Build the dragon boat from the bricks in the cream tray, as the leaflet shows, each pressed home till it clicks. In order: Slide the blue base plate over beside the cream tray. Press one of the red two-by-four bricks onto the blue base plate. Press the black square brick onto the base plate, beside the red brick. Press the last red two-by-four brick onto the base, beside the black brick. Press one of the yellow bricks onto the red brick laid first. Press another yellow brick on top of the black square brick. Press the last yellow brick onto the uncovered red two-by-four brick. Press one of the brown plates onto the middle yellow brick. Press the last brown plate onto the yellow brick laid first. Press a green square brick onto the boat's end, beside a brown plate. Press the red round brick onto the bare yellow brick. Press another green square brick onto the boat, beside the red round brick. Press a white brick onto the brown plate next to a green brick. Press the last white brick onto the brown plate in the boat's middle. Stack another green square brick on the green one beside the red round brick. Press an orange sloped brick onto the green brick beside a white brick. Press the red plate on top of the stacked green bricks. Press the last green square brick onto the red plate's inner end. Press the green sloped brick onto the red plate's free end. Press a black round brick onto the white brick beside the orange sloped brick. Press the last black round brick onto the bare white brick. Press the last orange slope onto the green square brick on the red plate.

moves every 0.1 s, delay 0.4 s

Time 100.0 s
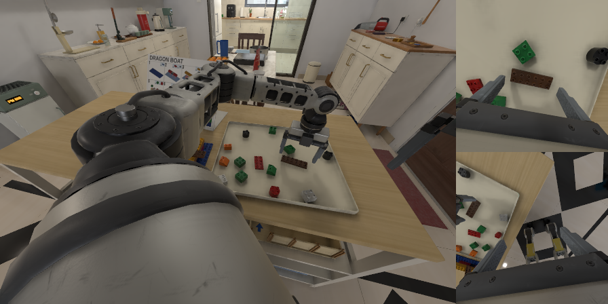C544 R576549279500600500547500412110e592503209 L563602349500600500591500458106e492537353 E562544

L499511501501501500500
L499515501
L500516500
L500514500
L501509500
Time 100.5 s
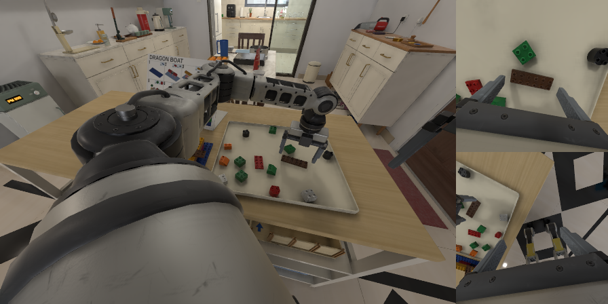C544 R576549279500600500547500412110e592503210 L563604350500600500591500458106e492537353 E562544

L500504500
hold
hold
L500500500
L500500500500500500460
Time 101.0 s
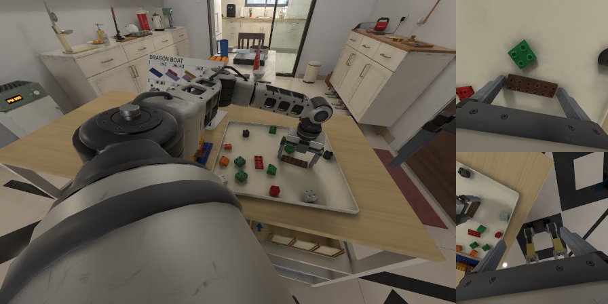C544 R576549279500600500547500412110e592503209 L563610349500600501590500457106e493540352 E562544

L500500500500500500460
L500500500500500500460
L500500500500500500490
L500498500500500500490
L500484500500500500490
L496469500500499500500
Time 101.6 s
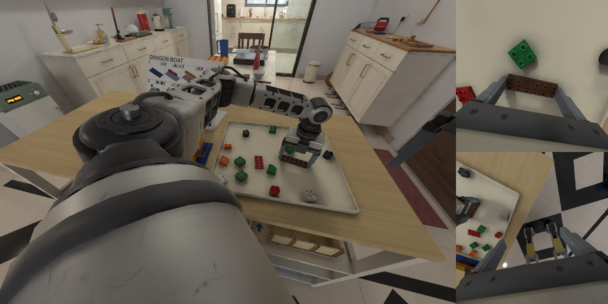C544 R576549279500600500547500412110e592503209 L563610349500600501590500457095e492540352 E562544

L479463498500497500500
L459467496499496500500
L444477495499496500500e445487505
L437488494499495501500
L434496493500495501500
L433500493500495501500
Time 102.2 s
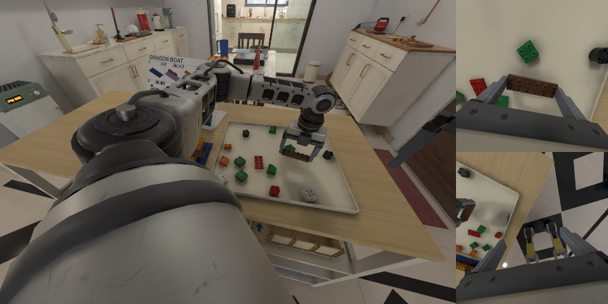C544 R576549279500600500547500412110e592503210 L559600349500600501591500459095e488536354 E562544

L434500493499495501500
L434500493499495501500
L434501493499495500500
L434501493499495500500e436490457
L434500493500495501500e442492450
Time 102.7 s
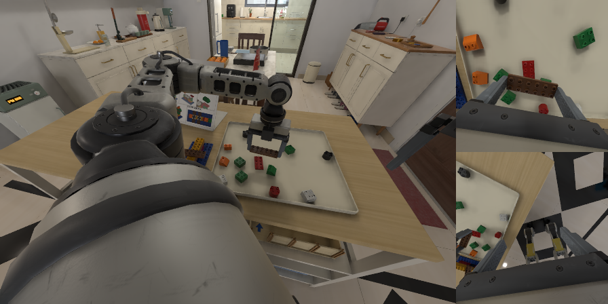C544 R576550279500600500547500412110e592504209 L527594346500600501594500467095e455533352 E562544

L435500493500495501500e446490442
L438501494500496500500e455488438
L442501494499496500500e464491438
L454504495499496501500e476494451
L468507497500497501500
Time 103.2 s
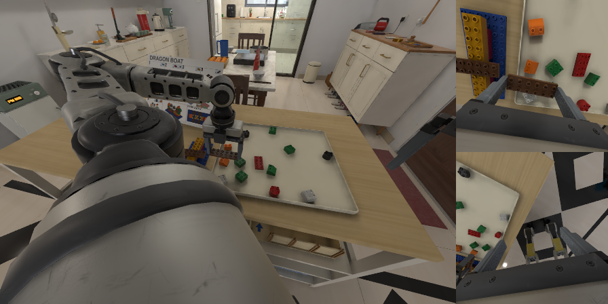C544 R576549279500600500547500412110e592504209 L492594342500600500597500476095e422528332 E562544

L484508499
L494506500
L499505500
L500504500
L501504500
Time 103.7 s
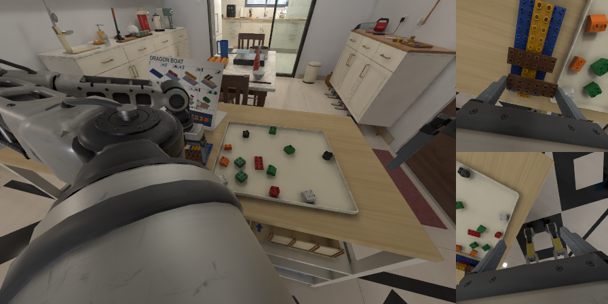C544 R576550279500600500547500412110e592504209 L466595340500600500598500483095e405524304 E562544

L500503500
L500502501
L500501501
hold
hold
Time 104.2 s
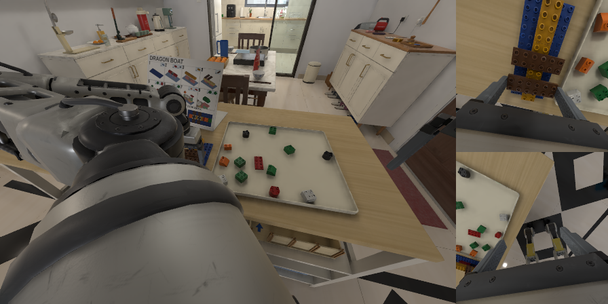C544 R576550279500600500547500412110e592504209 L464598339500600500599500483095e405523304 E562544

hold
L500502499
L500503498
L500503499
L500503500
L500505500
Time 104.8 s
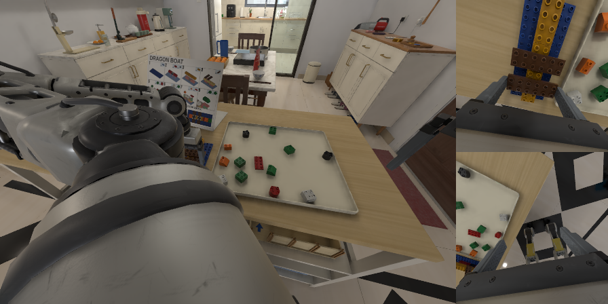C544 R576550279500600500547500412110e592504209 L464599340500600500599500483095e405523304 E562544

L500506500
L500507499
L500509499
L500509499
L500512500
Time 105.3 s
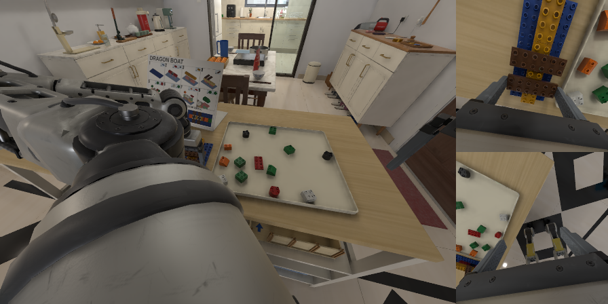C544 R576550279500600500547500412110e592504210 L464600339500600500599500483095e405523305 E562544

L500501500
hold
hold
hold
hold
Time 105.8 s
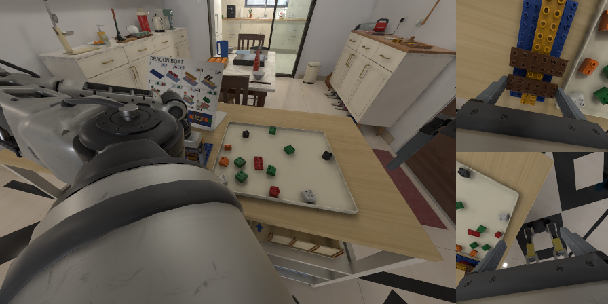C544 R576550279500600500547500412110e592504210 L464602340500600501599500483095e405523306 E562544

hold
L500499500500500500510
L500499500500500500507
hold
hold
L503494499499502500500
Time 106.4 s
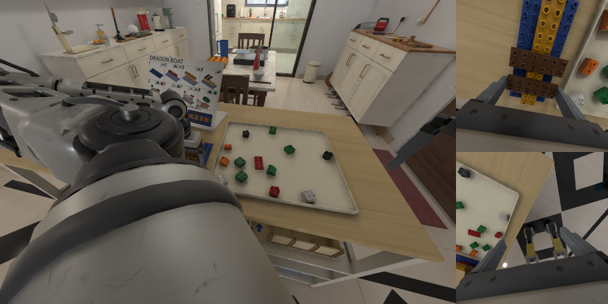C544 R576549279500600500547500412110e592504209 L464601339500600500599500483095e405523305 E562544

L508482498498505500500
L522478495497510501500
L543485491495516502500e521508547
L559495488494521502500
L565500488493524503500
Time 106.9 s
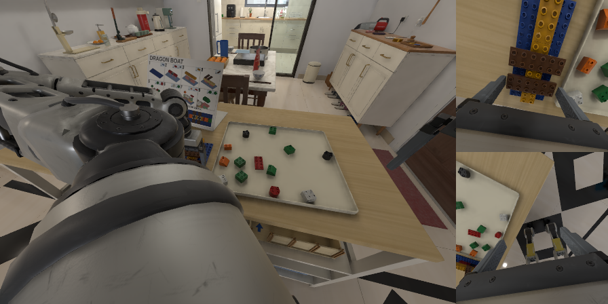C544 R576549279500600500547500412110e592504209 L465599339500600499598500481102e405523305 E562544

L564503487493524504500
L560507488494523504500
L550513490495520503500
L535519493496516502500
L519519496497511502500
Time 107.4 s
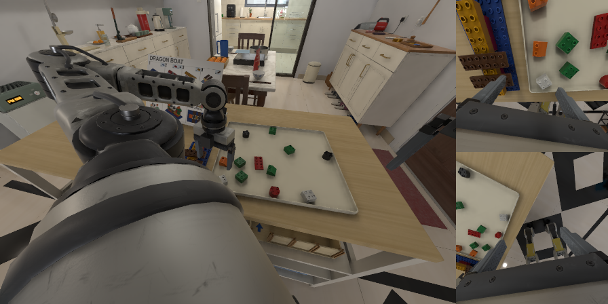C544 R576550279500600500547500412110e592504209 L491594334494599490586500449102e420526330 E562544

L507511498
L501504500
L500501500
hold
hold
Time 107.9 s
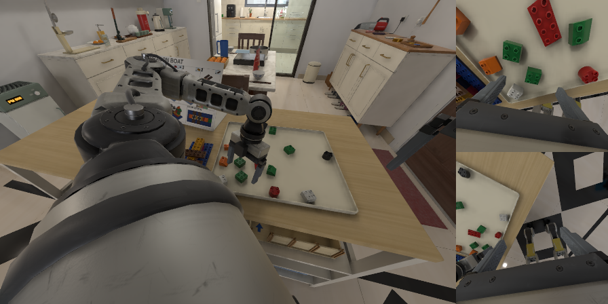C544 R576550279500600500547500412110e592504209 L510602330484598486568500426102e449533350 E562544

hold
L500501501500500499460
L500502502501500499460
L500500501501500500460
L500499500500500500475
L501502500
L500507501
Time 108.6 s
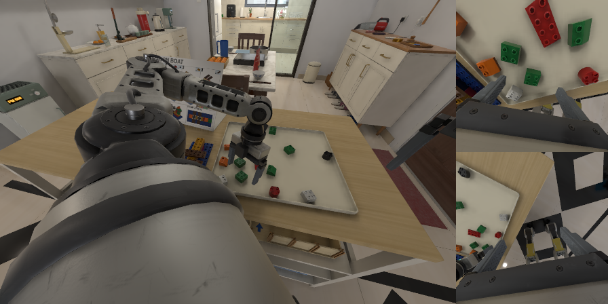C544 R576550279500600500547500412110e592504209 L511602330485598486568500426097e449533350 E562544

L500512500
L500514500
L500512500
L500508500
L500504500
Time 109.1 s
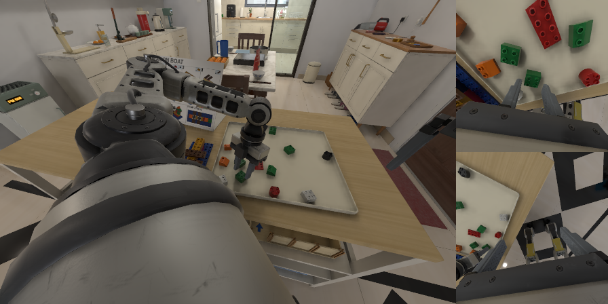C544 R576550279500600500547500412110e592504209 L511604331485598486568500426041e450534350 E562544

hold
hold
L500500500500500500460
hold
hold
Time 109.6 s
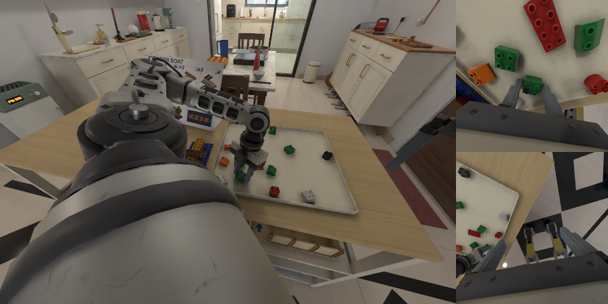C544 R576550279500600500547500412110e592504209 L511609330485598486568500426041e451535351 E562544

hold
L500498500
L500486500500499500500
L497472500500497500500
L484465500500491500500
L469466499500485500500
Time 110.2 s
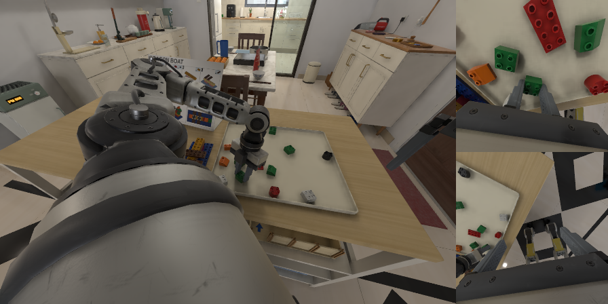C544 R576550279500600500547500412110e592504209 L511609331485598486568500426031e451535351 E562544

L455476499500481500500e446488470
L447487500499480501500e441490459
L443495500499480501500e441489449
L442498499500480501500e448488442
L445500499500481501500e456488440
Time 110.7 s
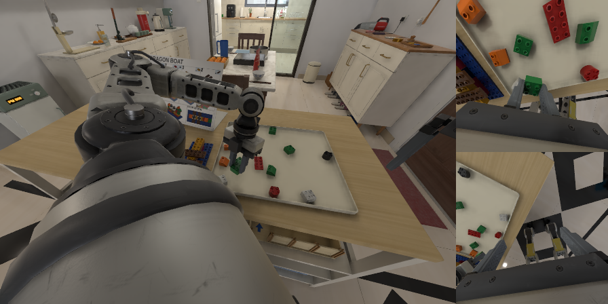C544 R576550279500600500547500412110e592504209 L504596330488598485576500435031e440530346 E562544

L451501500500482500500e467490443
L461504500500486501500e478493456
L473507500500490501500
L486508501500494501500
L495507501
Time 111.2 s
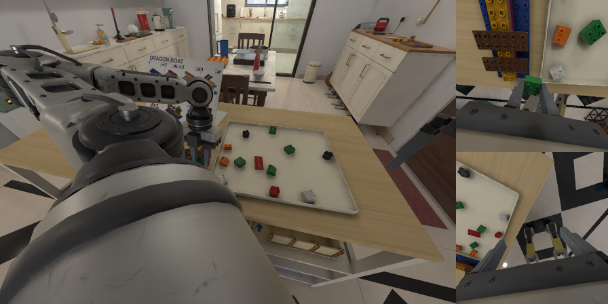C544 R576549279500600500547500412110e592504210 L475592330494598481594500467031e411524318 E562544

L500505500500500500500
L501504500
L500503500
L500503500
L500502500
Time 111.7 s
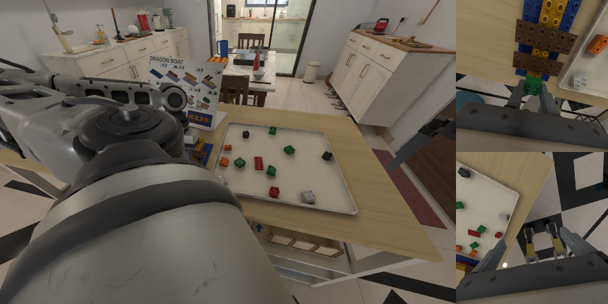C544 R576550279500600500547500412110e592504209 L463596330496598480599500483031e405523305 E562544

hold
L500501500
hold
hold
hold
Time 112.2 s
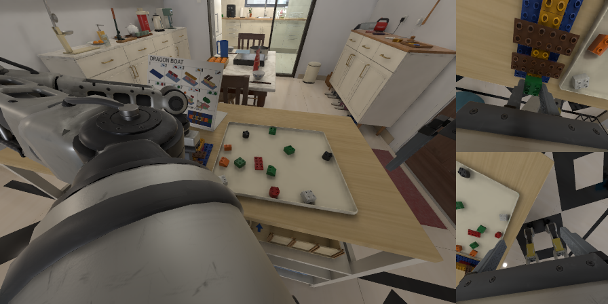C544 R576550279500600500547500412110e592504209 L463597330496598480599500483031e405523306 E562544

L500500501
L501501502
L502502503500499500500
L501503502
L500504501
L500505500
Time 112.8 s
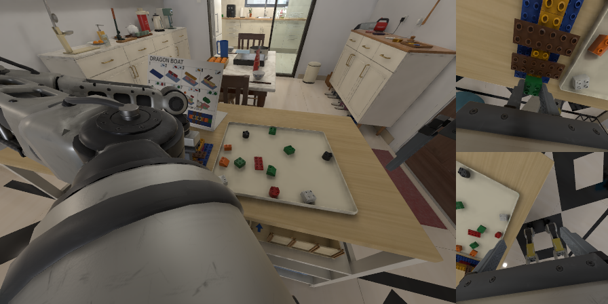C544 R576550279500600500547500412110e592504209 L463598330496598480599500483031e406523306 E562544

L500506500
L500508500
L500509500
L500510500
L500501501
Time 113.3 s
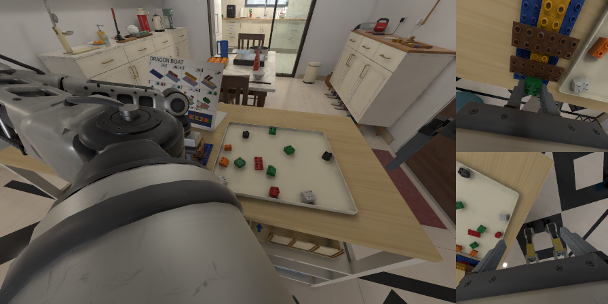C544 R576550279500600500547500412110e592504210 L463599331496598480599500484031e406523307 E562544

hold
hold
hold
L500501499
hold
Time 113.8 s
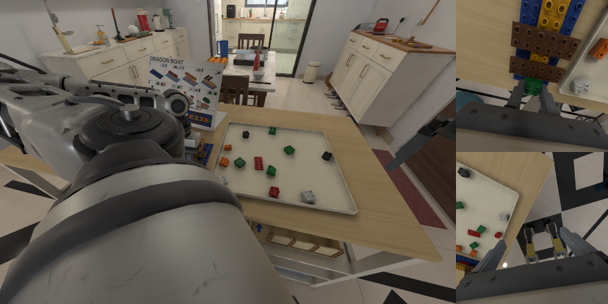C544 R576550279500600500547500412110e592504209 L463599331496598480599500484031e406523308 E562544

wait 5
L500500500
hold
hold
hold
hold
L500500500500500500511
hold
hold
hold
L502494499
L507481497501500500500
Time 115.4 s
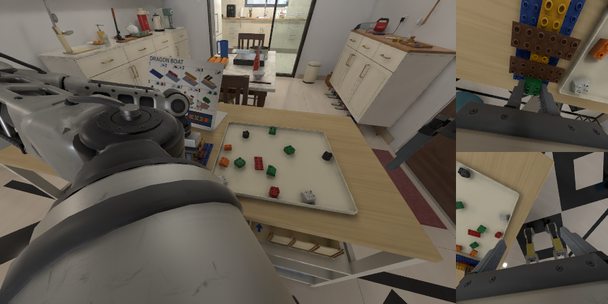C544 R576550279500600500547500412110e592504209 L463600331496598480599500484041e406523308 E562544

L521476496502500499500
L542484497503501499500e514507533
L560494497504501499500e531513557
L570499495505501499500e545514568
L571500490505500499500e558514567
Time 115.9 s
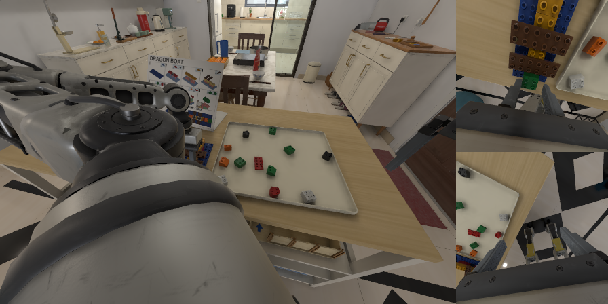C544 R576550279500600500547500412110e592504209 L465594331497598481599500484042e406522307 E562544

L568500482505500499500e566513559
L564501477505500498500
L561503475505501498500
L559507478504501498500
L558514483504500499500
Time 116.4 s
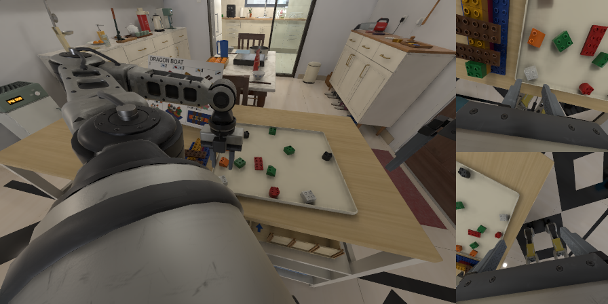C544 R576550279500600500547500412110e592504209 L498592327497599489598501483042e425528335 E562544

L549520488504500499500e564511508
L532525493503500499500
L517522498502500498500
L506514500501500499500
L501505501
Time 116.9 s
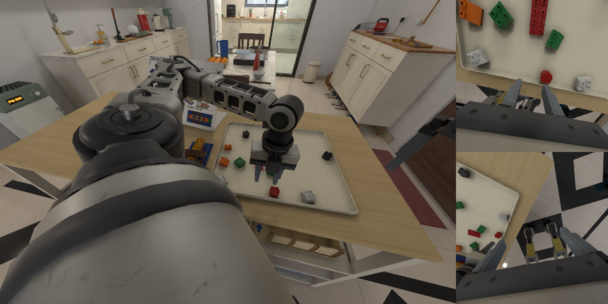C544 R576550279500600500547500412110e592504209 L530596316499600497598501482042e465535354 E562544

hold
hold
hold
L500500502
L499501503
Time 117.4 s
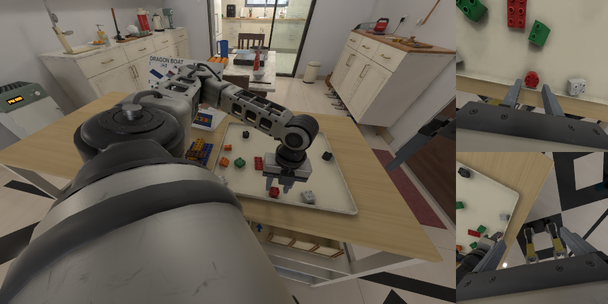C544 R576550279500600500547500412110e592504209 L536603315500600500598500482042e477539354 E562544

L499504503
L500508501
L500512501
L500514500
L500512500
L501508500
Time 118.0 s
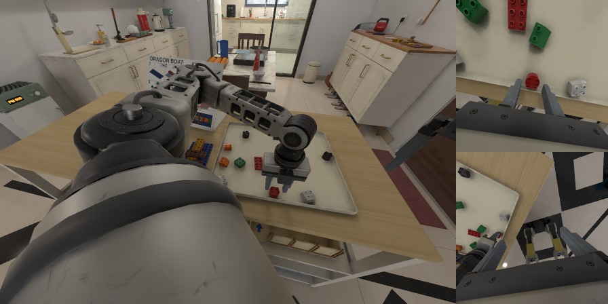C544 R576550279500600500547500412110e592504209 L536604315500600500598500481042e476539354 E562544

L500504500
hold
hold
L500500500500500500460
L500500500500500500460
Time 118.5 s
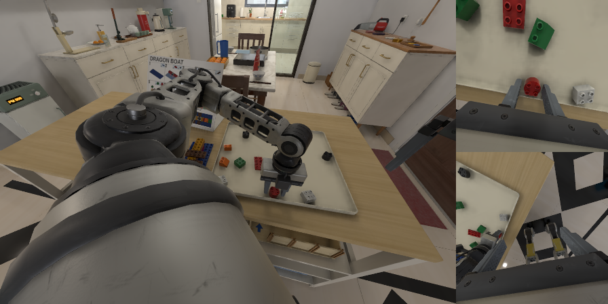C544 R576550279500600500547500412110e592504209 L536610316500600500598500482042e477541354 E562544

L500500500500500500460
hold
L500497500
L500484500
L497470502
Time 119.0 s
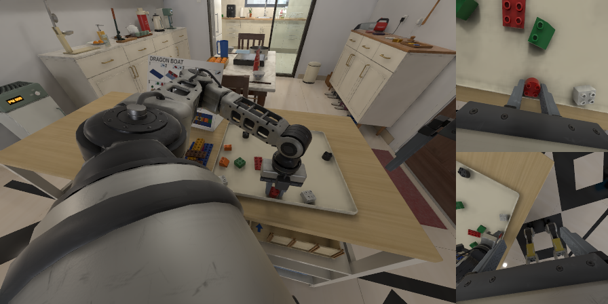C544 R576550279500600500547500412110e592504209 L536610316500600500598500481030e477541354 E562544

L483464512
L467467523
L456477531
L451487535
L448495536500499501500
L447499537
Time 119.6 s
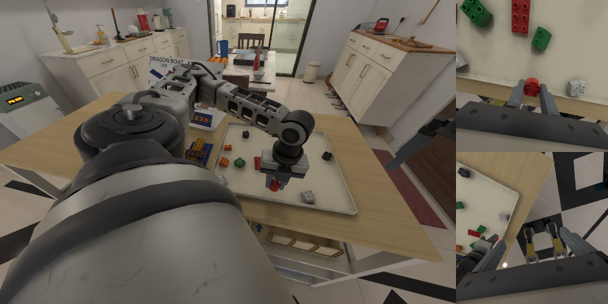C544 R576550279500600500547500412110e592504209 L533600318500600500598500481030e471537354 E562544

L448500537e442491465
L448500537e449494462
L448500537501499500500
L448500537
L450500535
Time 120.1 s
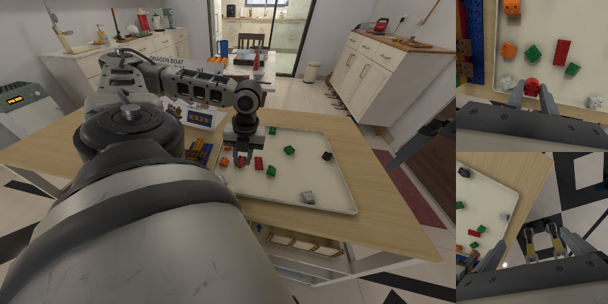C544 R576550279500600500547500412110e592504209 L508593336500600500598500482030e436529344 E562544

L454501532e481497475
L464504526
L475507518
L487508509
L496506503
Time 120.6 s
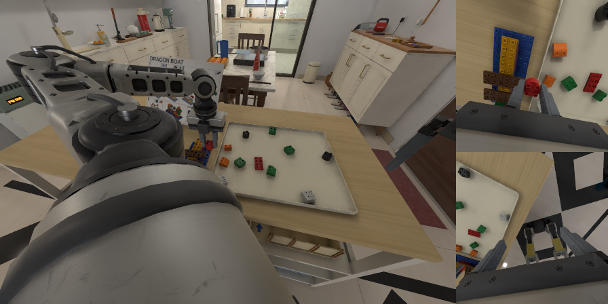C544 R576550279500600500547500412110e592504209 L480593355501600500599499483030e416526325 E562544

L500505501
L500504500
L500504500
L500503500
L501502500
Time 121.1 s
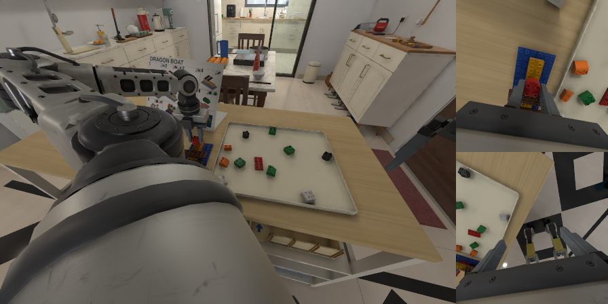C544 R576550279500600500547500412110e592504209 L468596363500600500599500483030e412525320 E562544

hold
L500501500
hold
hold
hold
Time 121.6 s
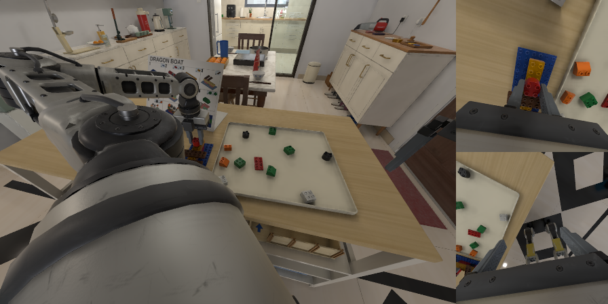C544 R576550279500600500547500412110e592504209 L468598363500600500599500483030e413525321 E562544

hold
L500502499500499500500
L500503499
L500503499
L500504500
L500505500
L500506500
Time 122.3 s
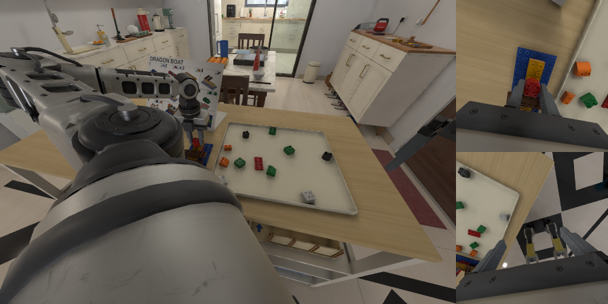C544 R576550279500600500547500412110e592504209 L468599363500600500599500484030e413525321 E562544

L500508500
L500509500
L500509500
L500512500
L500501501
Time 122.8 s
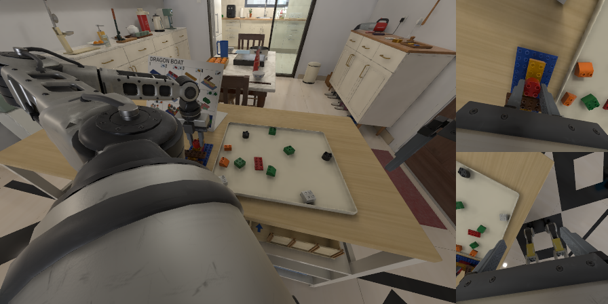C544 R576550279500600500547500412110e592504210 L468600363500600501599500484030e413525321 E562544

L500501500
hold
hold
hold
L500501500
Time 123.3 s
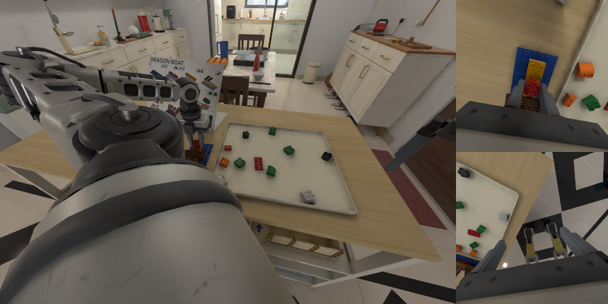C544 R576551279500600500547500412110e592504210 L468601363500600501599500484030e413525322 E562544

L500501500500500500511
L500501499
hold
hold
hold
L502491499500502500500
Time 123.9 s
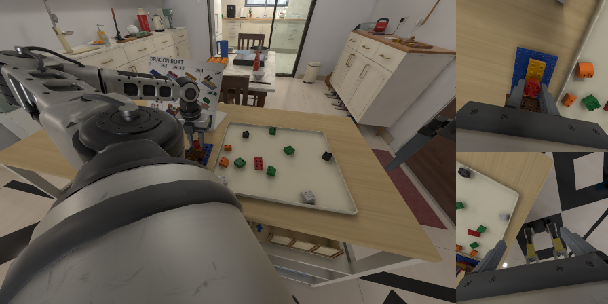C544 R576550279500600500547500412110e592504209 L469601363500600501599500484030e413525321 E562544

L506477498500504500500
L522475492500511500500
L544485483499519500500
L559495478499524500500
L562500476500525500500
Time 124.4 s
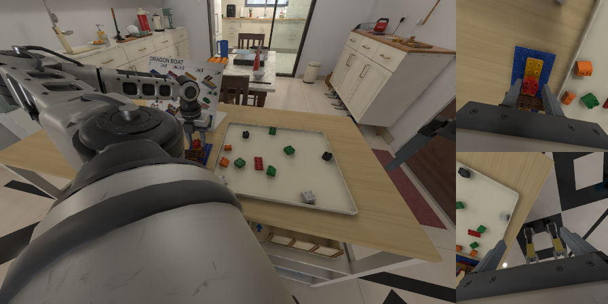C544 R576550279500600500547500412110e592504209 L469598362500600501598500482041e413525321 E562544

L559507477500525500500
L555515478500524500500
L543522484499521500500
L525526490499516500500
L510522496500510500500
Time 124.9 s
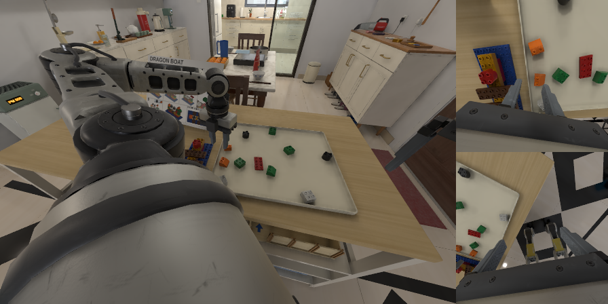C544 R576550279500600500547500412110e592504209 L495593353500600500585500447041e423526333 E562544

L503512499
L501503500500501499500
hold
hold
hold
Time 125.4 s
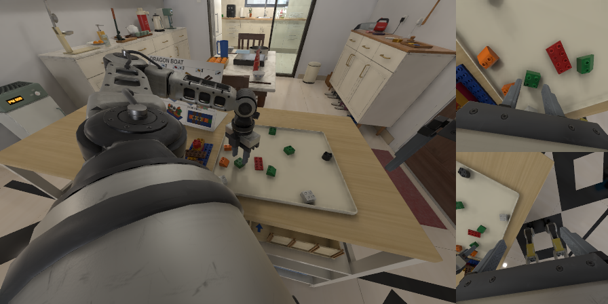C544 R576550279500600500547500412110e592504209 L510604347499600500566500425041e441531346 E562544

L500504502e499506499
L500508503501500500500
L499511502
L500511500
L500511500
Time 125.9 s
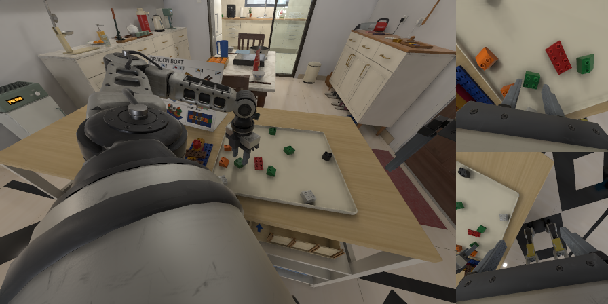C544 R576550279500600500547500412110e592504209 L510604347500600499566500424041e441531346 E562544

L500508500
L500504500
hold
hold
L500500500500499500460
